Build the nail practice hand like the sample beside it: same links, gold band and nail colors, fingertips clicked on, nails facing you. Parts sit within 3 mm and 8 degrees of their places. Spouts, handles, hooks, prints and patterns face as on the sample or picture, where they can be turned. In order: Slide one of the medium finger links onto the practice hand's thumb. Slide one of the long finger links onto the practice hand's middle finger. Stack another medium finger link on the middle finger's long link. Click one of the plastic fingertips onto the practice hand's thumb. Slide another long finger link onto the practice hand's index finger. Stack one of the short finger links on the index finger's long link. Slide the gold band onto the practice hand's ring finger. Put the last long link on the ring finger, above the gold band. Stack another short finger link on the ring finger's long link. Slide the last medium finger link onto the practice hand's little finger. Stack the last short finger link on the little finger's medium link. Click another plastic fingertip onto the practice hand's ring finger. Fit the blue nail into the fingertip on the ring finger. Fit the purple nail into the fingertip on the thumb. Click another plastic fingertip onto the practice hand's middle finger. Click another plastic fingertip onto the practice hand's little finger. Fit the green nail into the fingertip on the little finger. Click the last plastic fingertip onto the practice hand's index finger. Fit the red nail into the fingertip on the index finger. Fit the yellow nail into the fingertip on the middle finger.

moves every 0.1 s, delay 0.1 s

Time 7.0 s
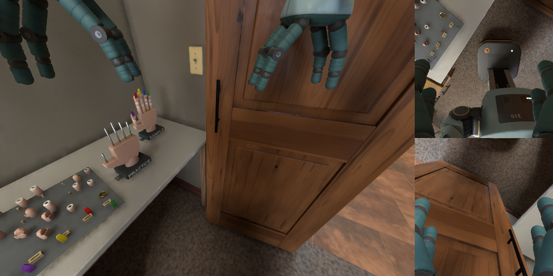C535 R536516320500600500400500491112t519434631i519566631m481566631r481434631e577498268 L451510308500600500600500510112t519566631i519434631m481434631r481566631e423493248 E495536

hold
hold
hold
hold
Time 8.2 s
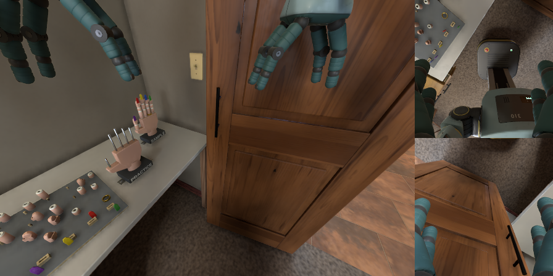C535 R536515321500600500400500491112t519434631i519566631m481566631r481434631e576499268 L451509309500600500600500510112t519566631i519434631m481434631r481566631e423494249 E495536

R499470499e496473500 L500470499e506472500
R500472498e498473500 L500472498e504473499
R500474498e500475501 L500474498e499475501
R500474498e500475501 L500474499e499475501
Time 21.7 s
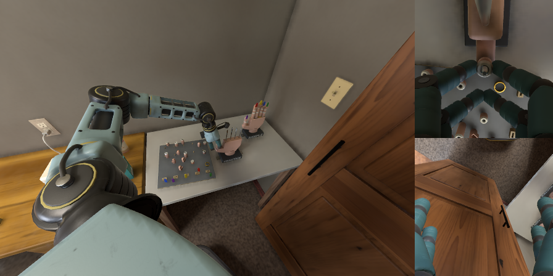C545 R588512269500600500423500563112t519434631i519566631m481566631r481434631e580495203 L506634369519598509528503404012t519514630i519486630m481494628r481506628e428555336 E539546

hold
Lt500493498i500512496m500506498r500494498
L500499500t500498499i500504498m500502499r500498499
Lt500501500i500499500m500499500r500501500
L500498499t500503500i500497500m500497500r500503500
L500492499t500505500i500495500m500495500r500505500
L499485499t500506500i500493500m500490501r500510501
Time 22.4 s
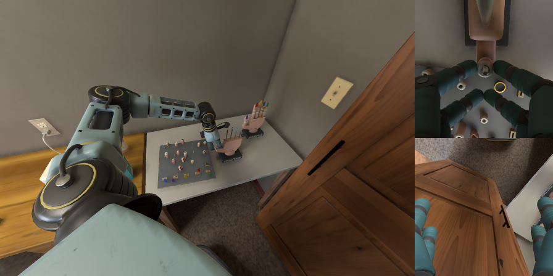C545 R588512269500600500423500563112t519434631i519566631m481566631r481434631e580495202 L506634369519598509528503404016t519517630i519485631m481492628r481508628e428555336 E539546

L499475499i500495500m500489502r500511502
L497471498t500501500m500491502r500509502
L492477498499500501500m500494502r500506502
L483488499499500502500
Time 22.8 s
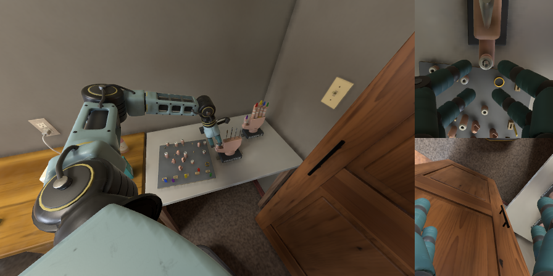C545 R588512269500600500423500563112t519434631i519566631m481566631r481434631e580495202 L505626369519598509528503404026t519522630i519479631m481482630r481518630e426553335 E539546

L469500499499500504500t500500501m500498501r500502501
L455508499498500506500
L445513499497500507500r500501500
L439515499497500507500m500499500
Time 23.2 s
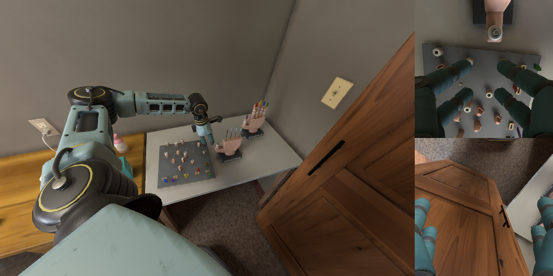C545 R588512269499600500423500563112t519434631i519566631m481566631r481434631e580495202 L494626369515599507528503404026t519522631i519479631m481479631r481520631e420553332 E539546

L437516499497500508500
L436516499497500508500
L436516499497500508500
L436516499497500508500
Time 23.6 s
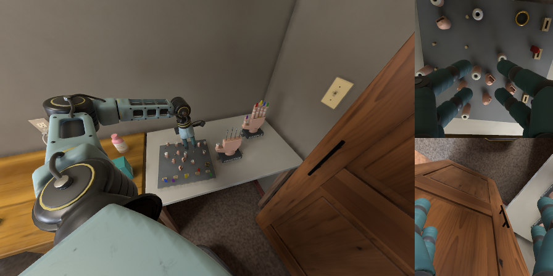C545 R588512269499600500423500563112t519434631i519566631m481566631r481434631e580495202 L472632369506600503528501404026t519522631i519479631m481479631r481521631e410555325 E539546

L436516499497500508500
L437516499497500508500
L441518499498500508500e487504483
L446520498498500507500e491505487
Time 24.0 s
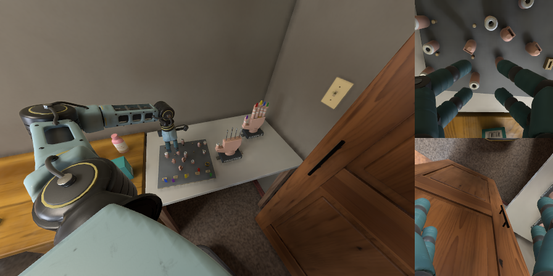C545 R588512269500600500423500563112t519434631i519566631m481566631r481434631e580495202 L449638369498600500528500404026t519522631i519479631m481479631r481521631e402557317 E539546

L460521498499499505500e495504493
L475519499499499503500e499502499
L489513499500500502500
hold
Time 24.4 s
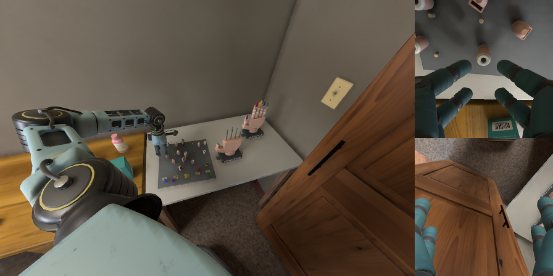C545 R588512269500600500423500563112t519434631i519566631m481566631r481434631e580495203 L436645369492600498528500404026t519522631i519479631m481479631r481521631e399558314 E539546

hold
hold
hold
L500504499
L500509499
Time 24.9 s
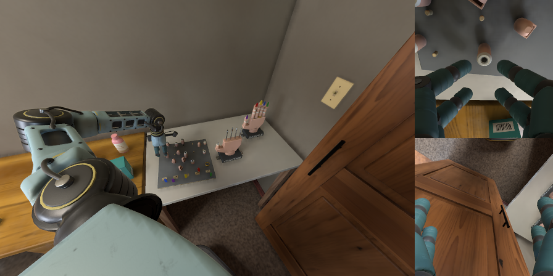C545 R588512269500600500423500563112t519434631i519566631m481566631r481434631e580495203 L436646369492600498528500404026t519522631i519479631m481479631r481521631e399558314 E539546

L500512499
L501512499
hold
hold
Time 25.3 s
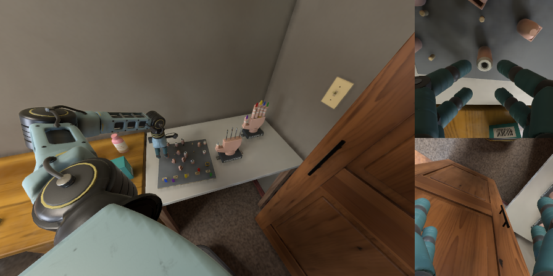C545 R588512269500600500423500563112t519434631i519566631m481566631r481434631e580495203 L436650369491600498528500404026t519522631i519479631m481479631r481521631e401558316 E539546

L500500498
hold
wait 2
L500500499t500494500i500504501m500505500r500495500
L500501499
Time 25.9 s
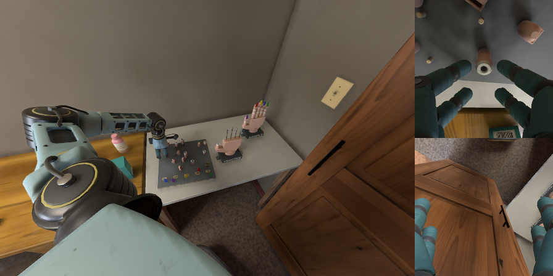C545 R588512269500600500423500563112t519434631i519566631m481566631r481434631e580495203 L436651369492600498528500404026t519522631i519479631m481479631r481521631e401558316 E539546

L500501499t500494499
Lt500495500i500505500m500505500r500495500
Lt500498499i500503499m500502499r500498499
Lt500495498i500509497m500507497r500493497
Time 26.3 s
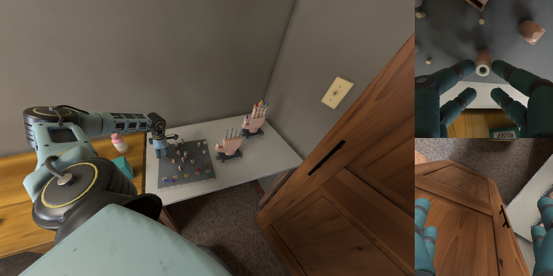C545 R588512269500600500423500563112t519434631i519566631m481566631r481434631e580495203 L436651369492600498528500404016t519515631i519483632m481484631r481515631e401558316 E539546

Lt500491496i500514494m500512495r500488495
Lt500489496i500516493m500514494r500486494
L500493499t500490496m500510496r500490496
L501486499i500516494
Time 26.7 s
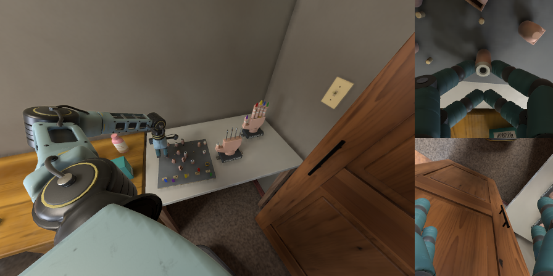C545 R588512269500600500423500563112t519434631i519566631m481566631r481434631e580495203 L436651369492600498528500404012t519513630i519485631m481494627r481506627e401558316 E539546

L505476499m500506498r500494498
L512469499
L527463500
L541461501
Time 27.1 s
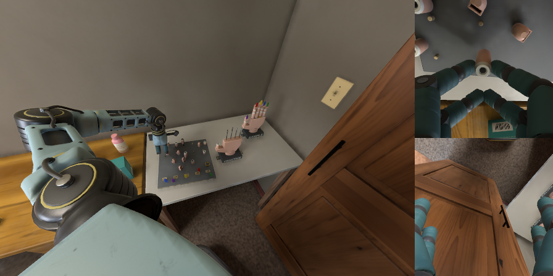C545 R588512269500600500423500563112t519434631i519566631m481566631r481434631e580495203 L439643369492600498528501404012t519513630i519485631m481494628r481506628e400558315 E539546

L551461502
L556462502
L557463502
L557463501
